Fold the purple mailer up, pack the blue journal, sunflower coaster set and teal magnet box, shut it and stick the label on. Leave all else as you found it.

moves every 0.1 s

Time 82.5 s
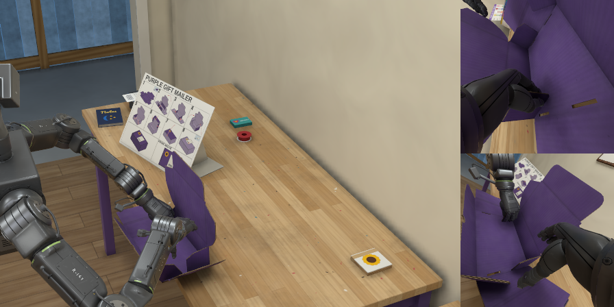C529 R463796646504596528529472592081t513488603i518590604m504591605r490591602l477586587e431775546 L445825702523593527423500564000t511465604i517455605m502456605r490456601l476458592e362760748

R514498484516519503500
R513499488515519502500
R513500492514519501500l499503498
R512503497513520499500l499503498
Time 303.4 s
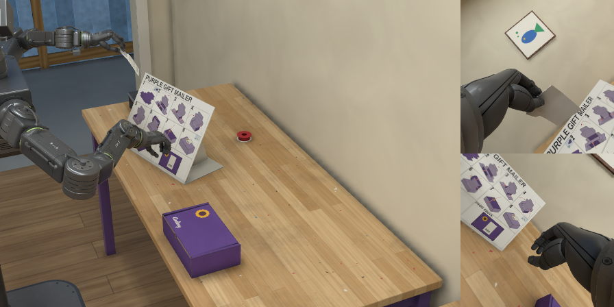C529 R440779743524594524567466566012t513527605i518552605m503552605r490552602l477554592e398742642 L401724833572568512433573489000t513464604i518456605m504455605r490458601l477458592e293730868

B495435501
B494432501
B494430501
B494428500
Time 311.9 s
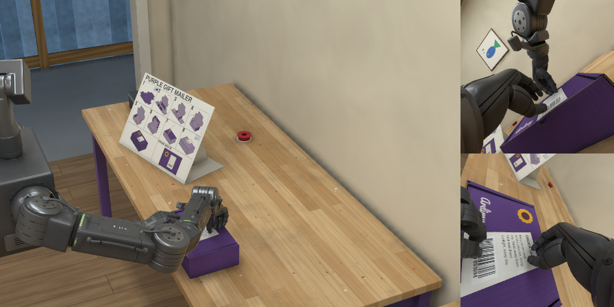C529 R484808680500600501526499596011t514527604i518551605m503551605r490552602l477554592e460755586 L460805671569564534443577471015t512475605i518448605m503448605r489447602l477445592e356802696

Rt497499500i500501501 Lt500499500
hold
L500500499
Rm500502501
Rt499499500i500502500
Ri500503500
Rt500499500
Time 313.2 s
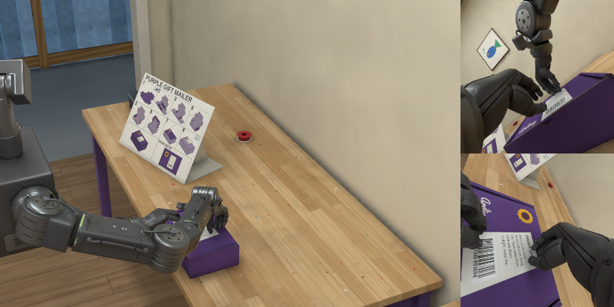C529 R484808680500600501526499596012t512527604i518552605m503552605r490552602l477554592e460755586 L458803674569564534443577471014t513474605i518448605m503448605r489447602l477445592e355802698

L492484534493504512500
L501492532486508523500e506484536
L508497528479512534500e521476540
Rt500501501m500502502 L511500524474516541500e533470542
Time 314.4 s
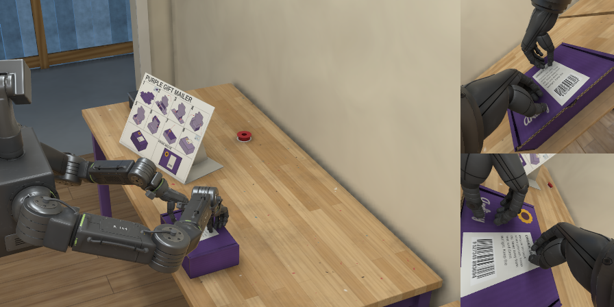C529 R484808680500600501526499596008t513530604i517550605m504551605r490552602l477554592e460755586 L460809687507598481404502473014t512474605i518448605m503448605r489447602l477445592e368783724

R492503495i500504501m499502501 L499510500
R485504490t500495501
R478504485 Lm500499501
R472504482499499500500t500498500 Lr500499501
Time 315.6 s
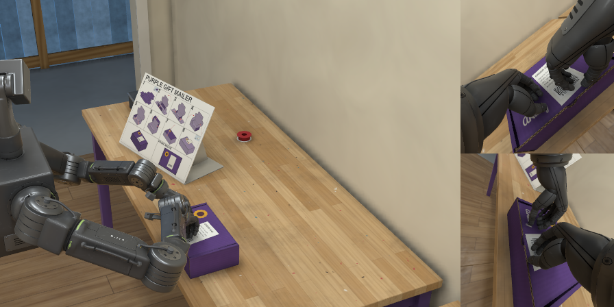C529 R462809669501600501525499597010t512528605i518550605m503550605r490552602l477554592e459758572 L460809688508598481404503473013t512474605i518448605m504449604r490448601l477445592e368783724

R496502521i500501500 Lm499496503r499497502
R510501521 Lr499496502
R522501520t503500500i500502501m500503501
R532501519t502502500 Lm500496503
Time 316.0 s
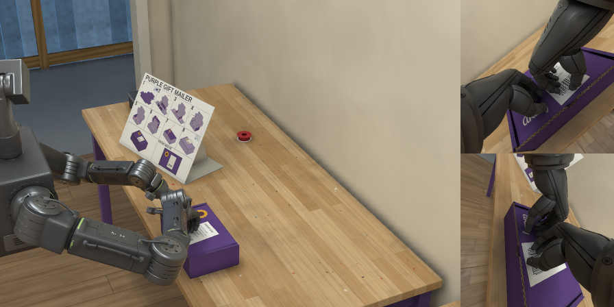C529 R464809676500600500525500597015t514524605i518552605m503551605r490552602l477554592e459758578 L460809687508598481404503473014t512474605i518448605m503448605r489448602l477445592e368783724

R539502517500500500500t500504499
R540501515m500503501
R538501512t498504499 Lm500495503r500496502
R532497506 L499504500
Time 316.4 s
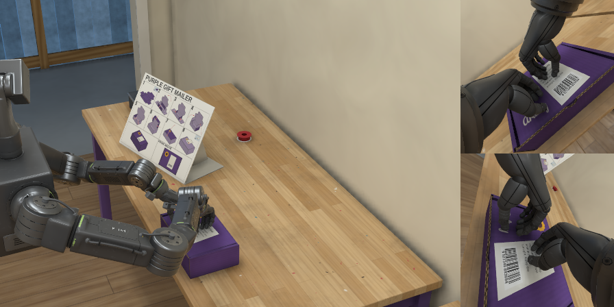C529 R475809681500600500525500597009t513528604i518549605m504551605r490552602l477554592e459757584 L460809688508598481404503473014t512474605i518448605m503448605r490448602l477445592e368783724

R523489501t499501500 L499500500
R514477491t499498500i500504500m499504501l500501500e506485491 L499489499m499495502e505493506
R506463478501502499500i500502500m500501500 L499474500e510481514
R501455464503505498500t500494501i500504500m500503500r500504500l500504500 L496461504501501498500t500503500i500497501m499492501r499495500l500497500e509468525
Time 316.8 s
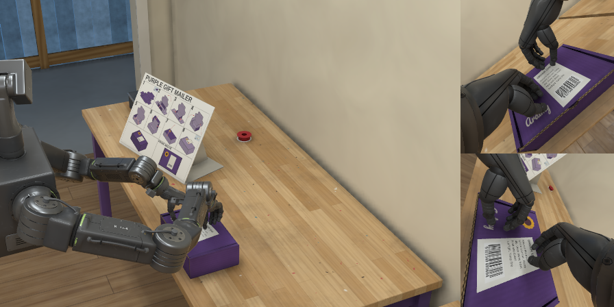C529 R480802678500600501526499597014t513527604i518553605m503554606r490552602l477555592e461753583 L460805688507598480404502473016t512474605i518448605m503444607r489444604l477445592e369781725

R498454451506510496500t500496500m500502499 L490456513504502496500m500499499r500499498e501459534
R498458439510517494500t500494500i500505500m500504500r500506500l500506500 L481458527507503491500t500505500i500495500m501499498r500498498l500495500e483458539
R497465429514524491500t500492500i500507500m500506500r500507500l500507500 L472462543511504487500t500507500i500492500m501497498r500495499l500493500e460461542
R497473418519532489500t500496500i500504500m500503500r500504500l500504500 L463467561515505481500t500504500i500496500m500498499r500497500l500496500
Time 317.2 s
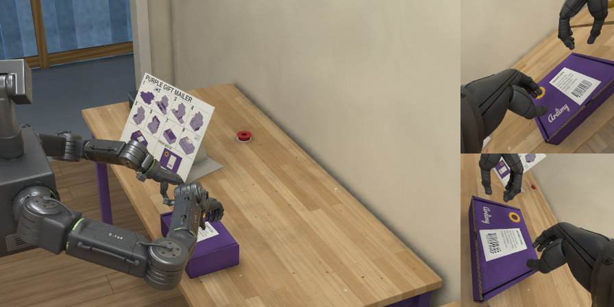C529 R481791663506599509539489592025t512521604i518558605m503558605r490559602l477561592e460749563 L456794695514598486404511476024t512479605i518443605m503442605r489441602l477440592e365769737

R496480408523538486500t500492500i500507500m500507500r500507500l500507500 L455471576519507477500t500507500i500493500m500493500r500493500l500493500
R495486418521535487500t500489500i500510500m500511500r500511500l500510500 L457477570518507478500t500511500i500490500m500490500r500490500l500489500
R495490444515524491500t500490500m500510500 L468485547514505485500i500490500m500490500r500490500
R497494471
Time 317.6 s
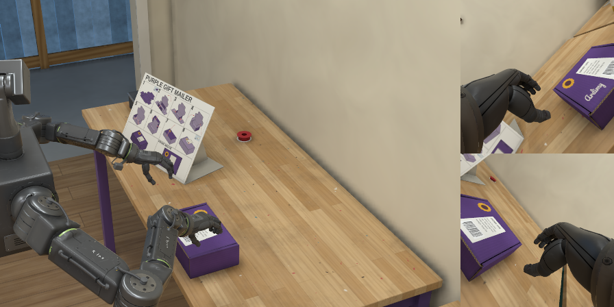C529 R481785638526593525566464566048t512509604i518569606m503570605r490570602l476572592e448751537 L443785716536593504408536487047t512490605i518431606m503431605r489430602l477428592e340757746

hold
hold
hold
L498499500
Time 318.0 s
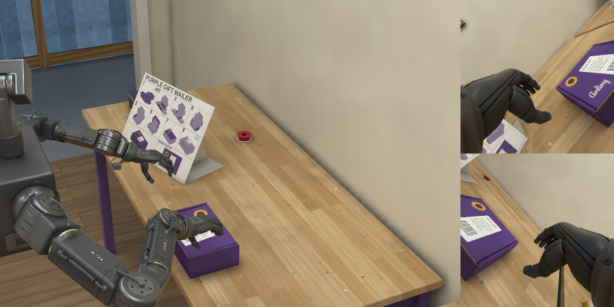C529 R481785637527593526567463564050t512508604i518570606m503571605r490571602l477572592e446751534 L443785718537593505408537488050t512492605i518430606m503429605r489429602l477427592e337756747

hold
hold
hold
R500501499
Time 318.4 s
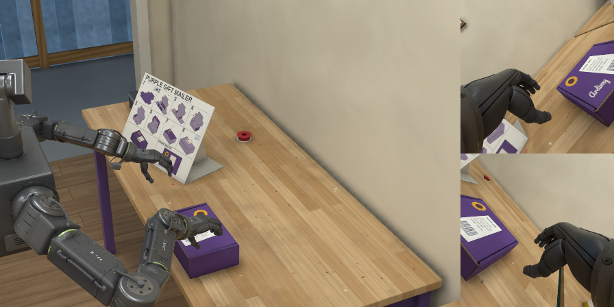C529 R481785636527593526567463564050t512508604i518570606m503571605r490571602l477572592e446750534 L442785718537593505408537488050t512492605i518430606m503429605r489429602l477427592e337756747

hold
R499500499 L499499499
hold
hold
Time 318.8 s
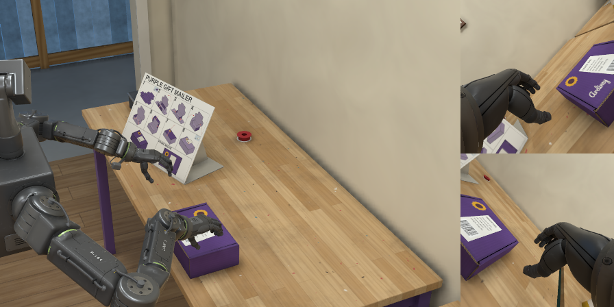C529 R481785636527593526567463564050t512508604i518570606m503571605r490571602l477572592e446751534 L442785718537593505408537488050t512492605i518430606m503429605r489429602l477427592e337756747

hold
hold
hold
hold
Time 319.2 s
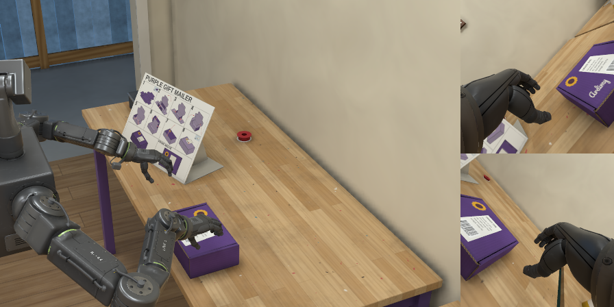C529 R481785636527593526567463564050t512508604i518570606m503571605r490571602l477572592e446751534 L443785718537593505408537488050t512492605i518430606m503429605r489429602l477427592e337756747

done
